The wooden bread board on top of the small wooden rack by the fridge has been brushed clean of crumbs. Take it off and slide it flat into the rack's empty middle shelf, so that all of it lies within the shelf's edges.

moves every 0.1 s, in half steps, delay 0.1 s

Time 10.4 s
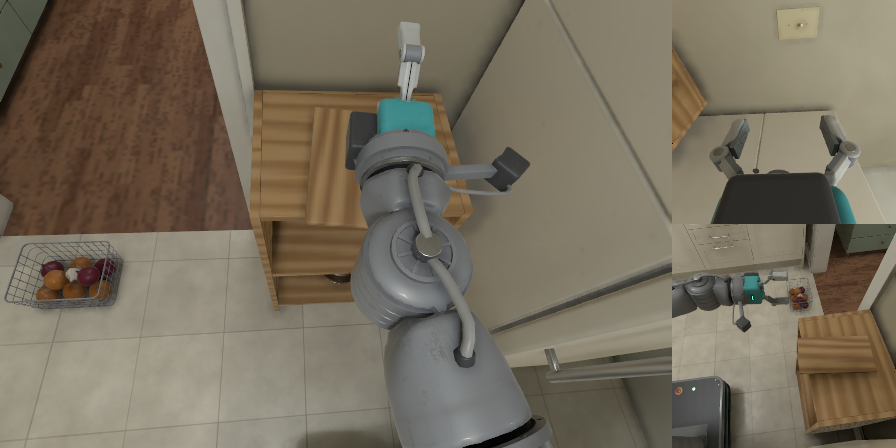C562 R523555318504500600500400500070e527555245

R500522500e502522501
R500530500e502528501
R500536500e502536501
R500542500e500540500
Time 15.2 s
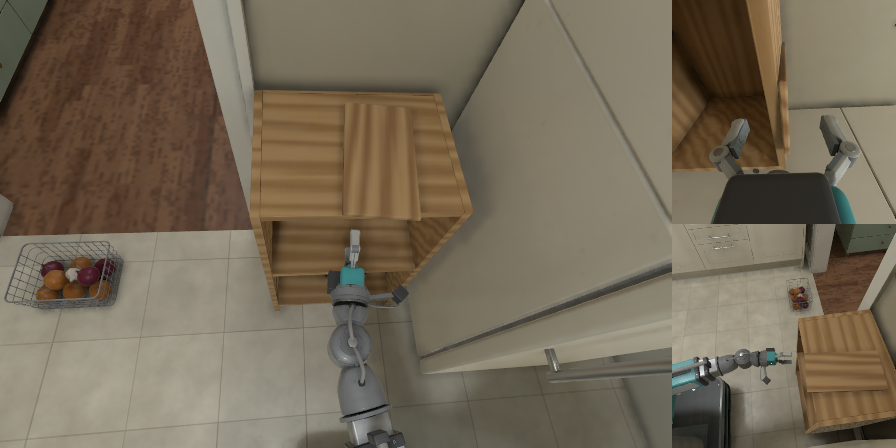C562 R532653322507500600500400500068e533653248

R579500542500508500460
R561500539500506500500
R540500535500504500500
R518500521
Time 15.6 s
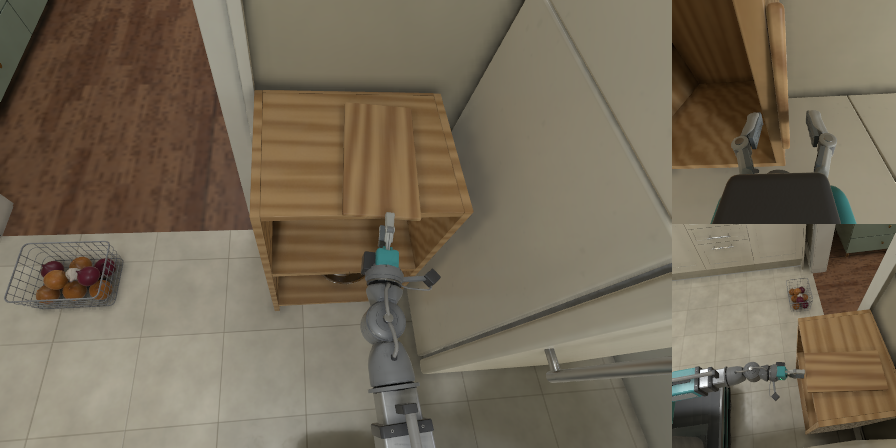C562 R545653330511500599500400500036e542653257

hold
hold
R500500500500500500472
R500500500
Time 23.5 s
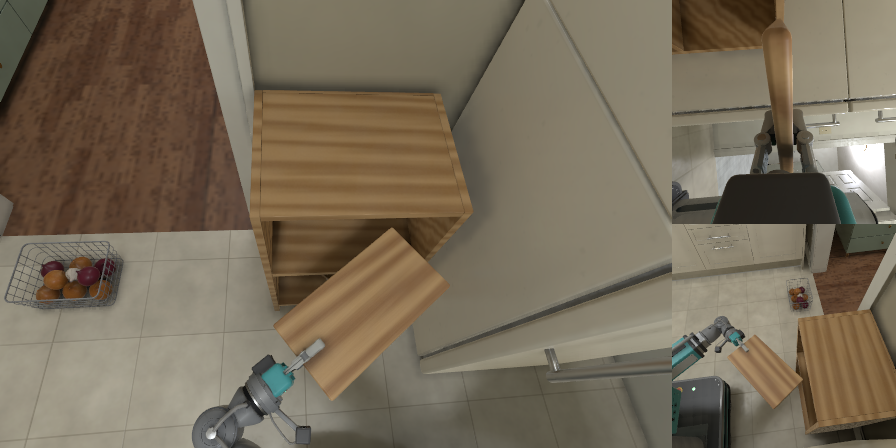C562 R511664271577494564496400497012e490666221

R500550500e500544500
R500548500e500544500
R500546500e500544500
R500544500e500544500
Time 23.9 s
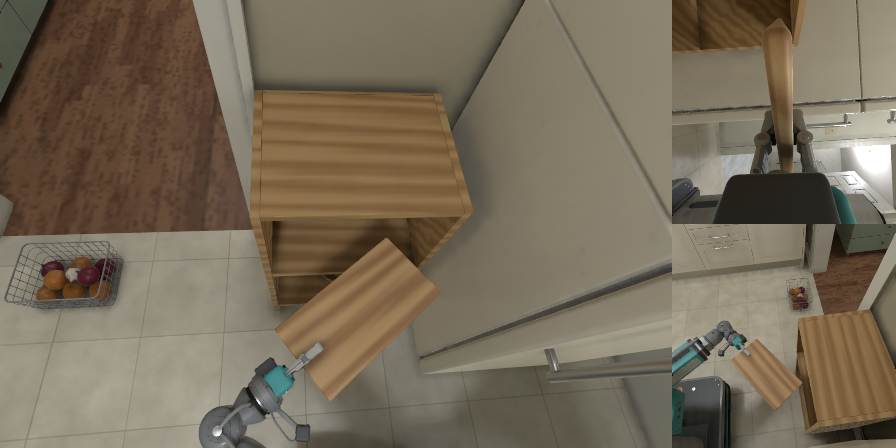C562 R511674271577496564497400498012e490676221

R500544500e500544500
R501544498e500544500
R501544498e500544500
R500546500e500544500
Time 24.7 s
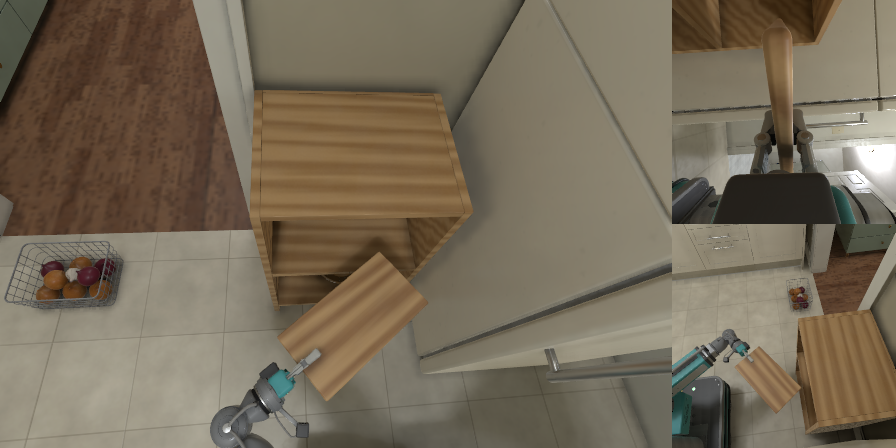C562 R511694271577495564496400497012e490696221

R500546500e500544500
R500546500e500544500
R500546500e500544500
R500546500e500544500
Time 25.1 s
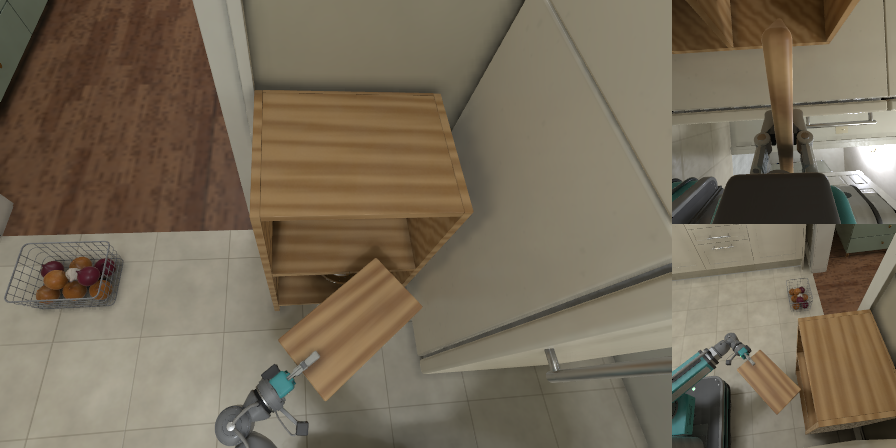C562 R511704271577496564497400497012e490706221

R500546500e500544500
R500544500e500544500
R500544500e500544500
R500542500e500544500
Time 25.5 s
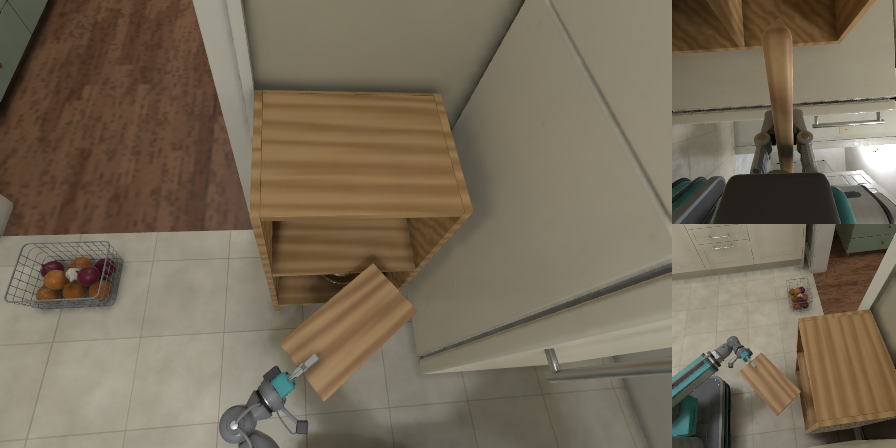C562 R511713271577496564496400497012e490714221

R500538500e500544500
R500530500e500540500
R500520500e500526500
R500508500
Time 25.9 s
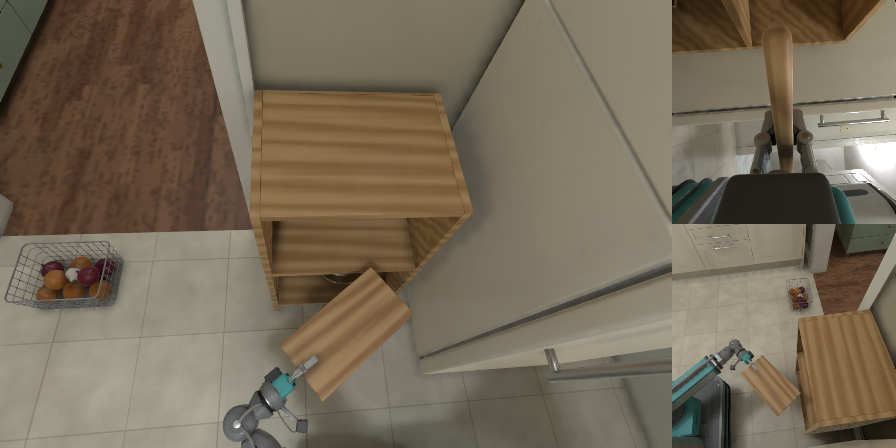C562 R511722271577493563495400496012e490725221

hold
hold
R502494505502498496500
R512498533501488498500
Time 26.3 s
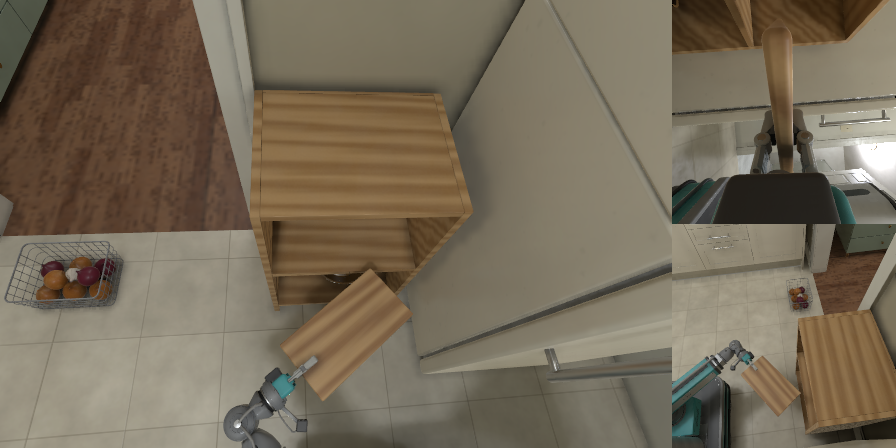C562 R511722272577493564494400496012e490726221

R523500567500476500500
R529502581500470500500
R527502582500470500500
R525502581500470500500
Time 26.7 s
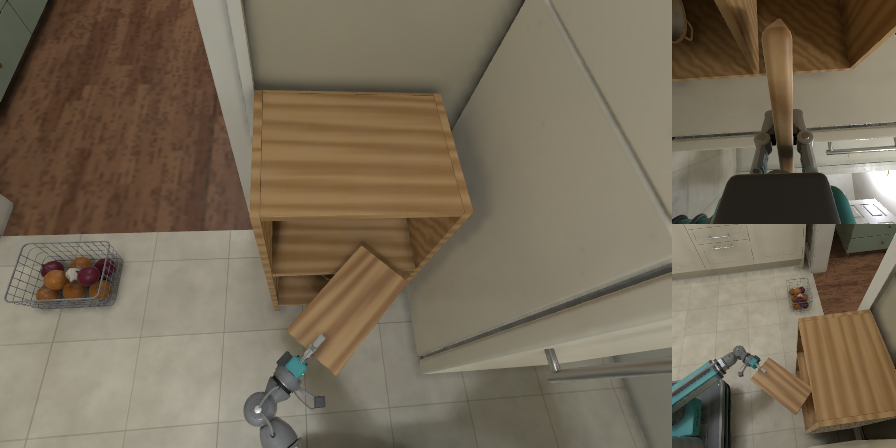C562 R516724285564496577497400497012e497726226

R524502578500470500500
R521502572498470499500
R514504564498470499500
R507504558497470501500
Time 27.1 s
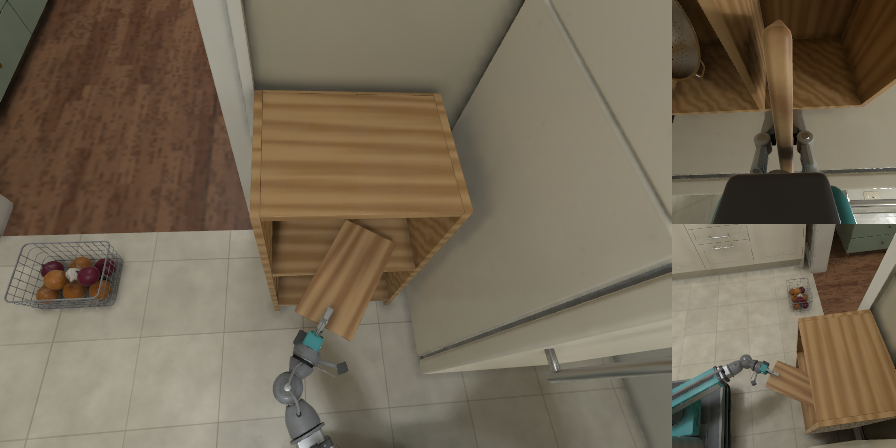C562 R521725304541500591499400500012e512726236

R504504552497470501500
R502502551497470501500
R502502551497472501500
R500504552497472501500
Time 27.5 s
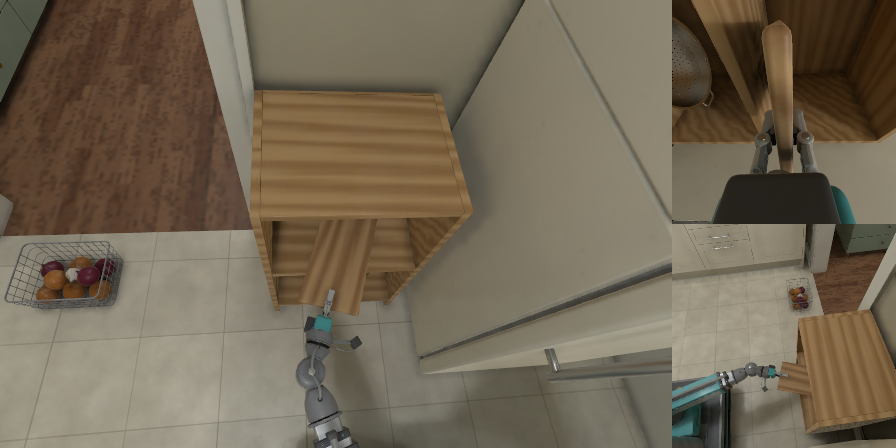C562 R522727315519504598500400504012e521726243

R497504553497470501500
R494504554498472499500
R493504548496476498500
R495504540497482501500
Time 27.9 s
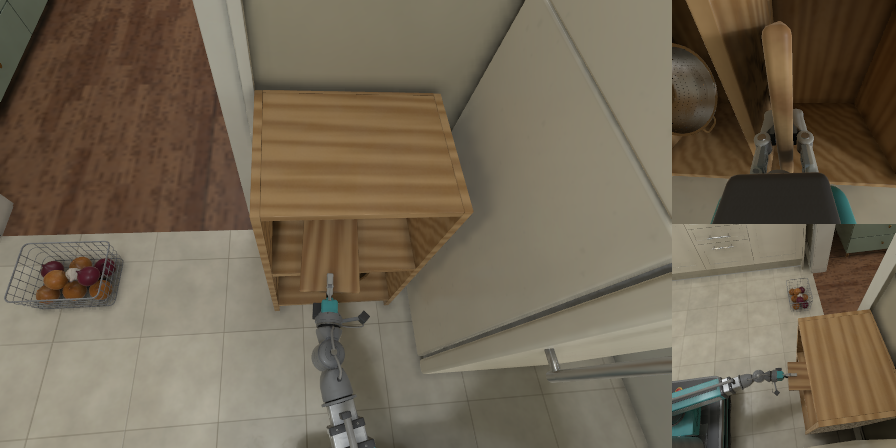C562 R521730326498508600498400508012e528726253

R497502530497490501500
R499504522496496498500
R500506518495498502540
R502502510496500503540
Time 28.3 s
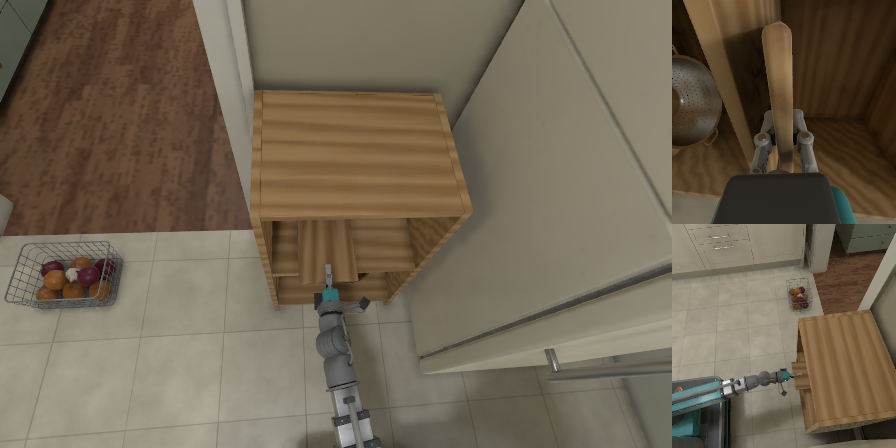C562 R520732332492513599499401513012e529726259

R503500504498500499540
R500498500500500500540
R500498500502500501540
R500498500500500500538
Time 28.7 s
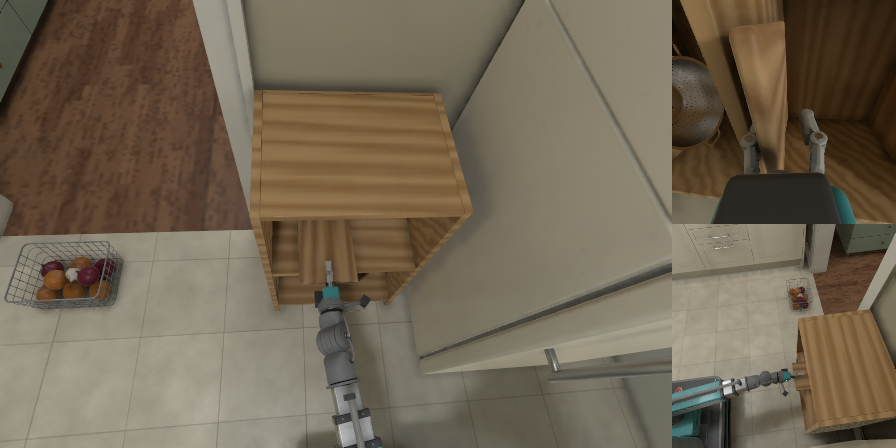C562 R520732332492513599499401513041e529725259

hold
hold
hold
hold
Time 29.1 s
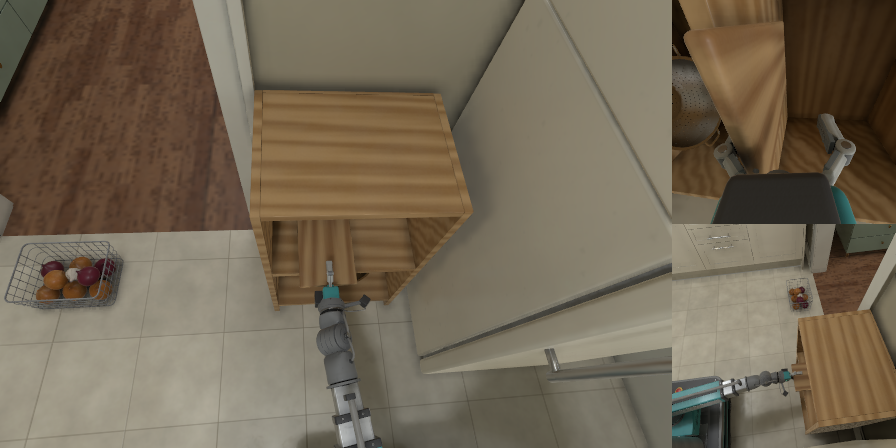C562 R520732332492513599499401513070e529725259

R501502498
R500510500494502499500
R500522500488502498500
R499528502485500499500
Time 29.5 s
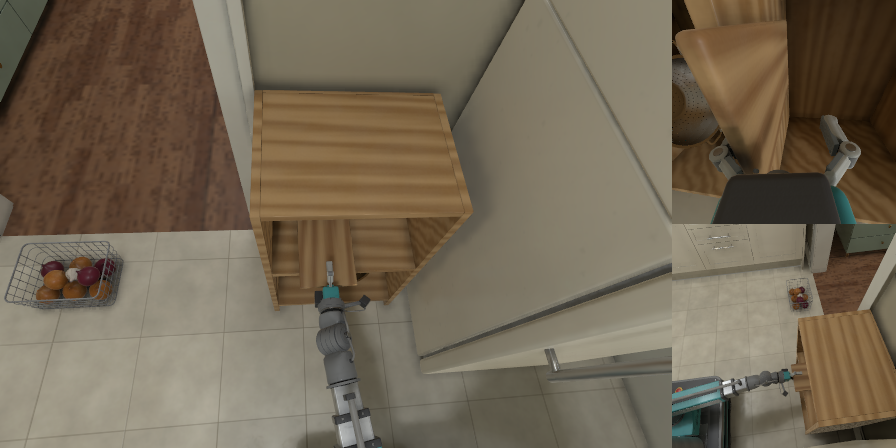C562 R520734332493518598498402518070e529725260

R499528502482498500500
R499526502482500500500
R500526496485500499500
R503522465488500498500
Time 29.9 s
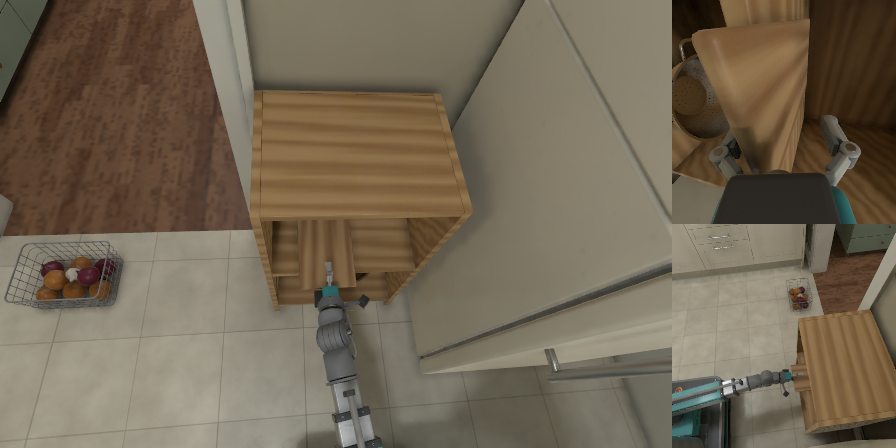C562 R520740332493529595498404529070e529725261

R506516433489500499500
R506512420491500500500
R505514426491500500500
R504520441488500498500
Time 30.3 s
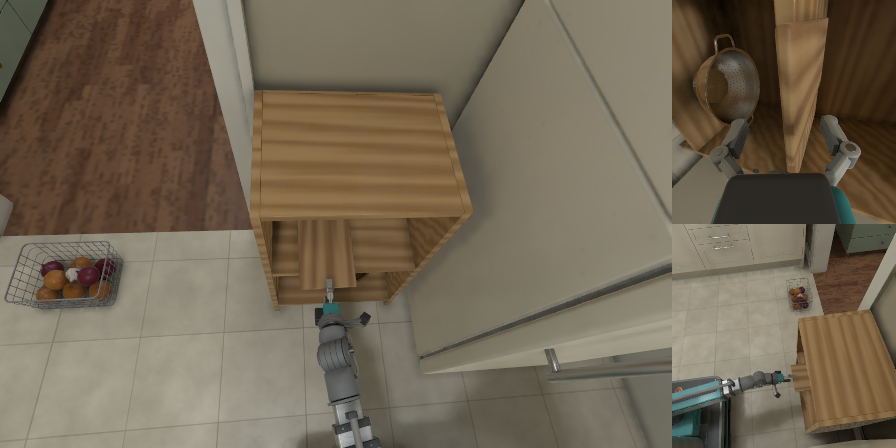C562 R521743317493536593497407536070e530725247

R504526459483500498500
R502530476480500499500
R501530485480500499500
R501520494487500500500
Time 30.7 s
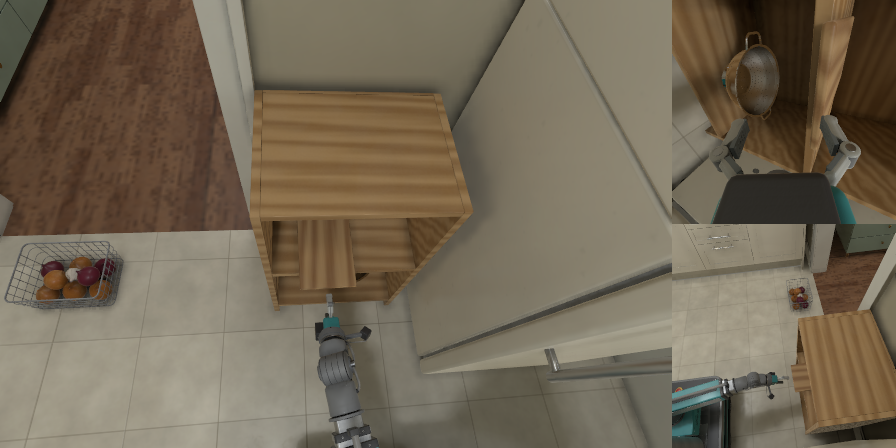C562 R522749310494548588496412548070e531725243

hold
R500502500
hold
R501500503
R499502520
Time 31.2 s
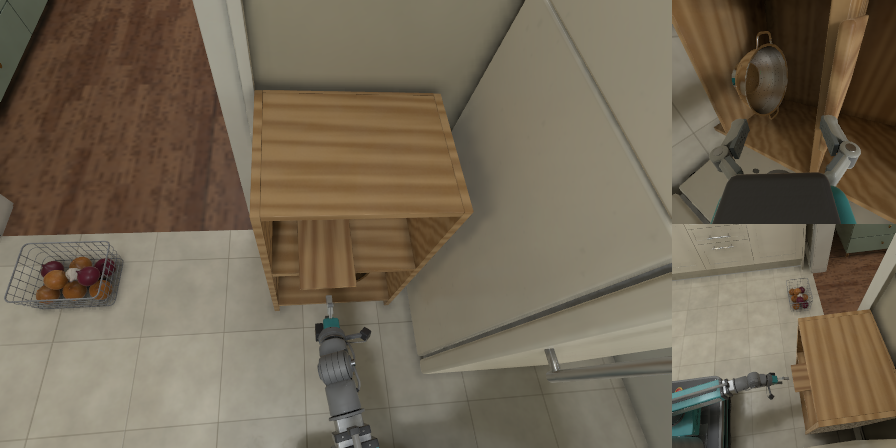C562 R522750310493550586497413550070e531725244

R496502537498500499500
R495500543
R495498543
R496500546
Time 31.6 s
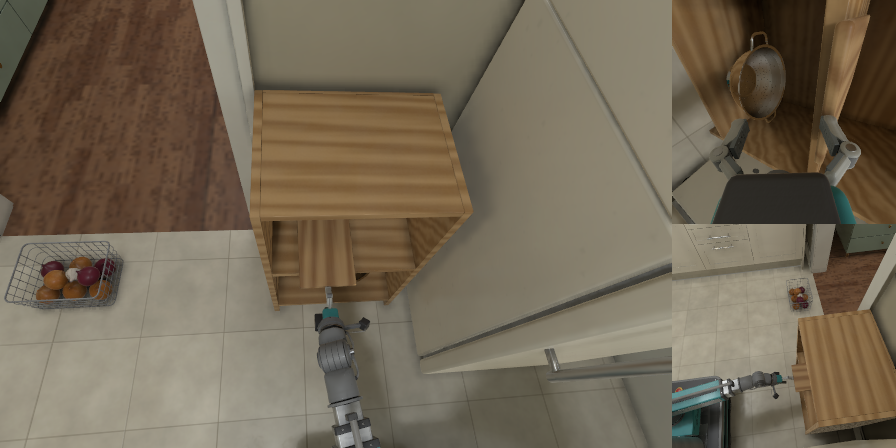C562 R521750319494551586496414550070e530725252

R495500547
R494500545500500500500
R495500543
R496500537
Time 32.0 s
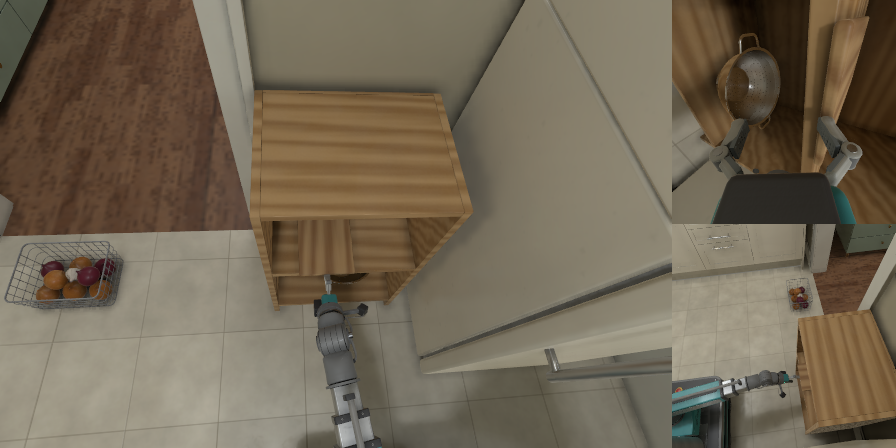C562 R520750328494550586496414550070e529725261

R498500529
R499500515
hold
hold
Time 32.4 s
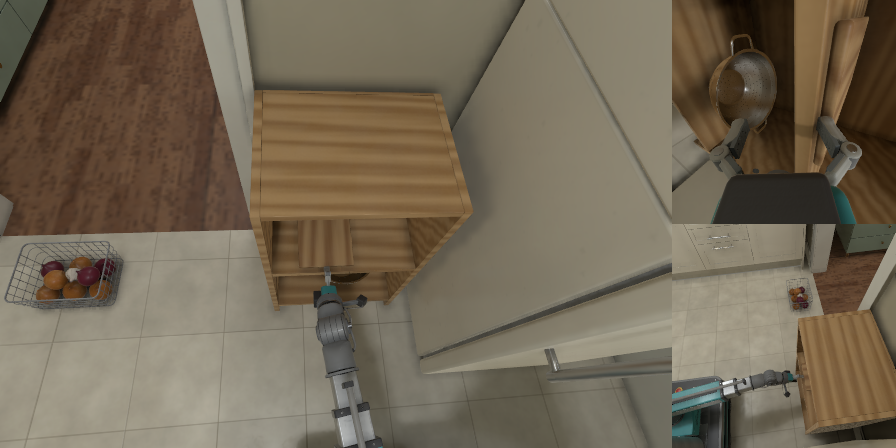C562 R520750332494550586496414550070e528725265

R502492483506500501500
R504484466511500501500
R503476452515500501500
R504468446521500502500
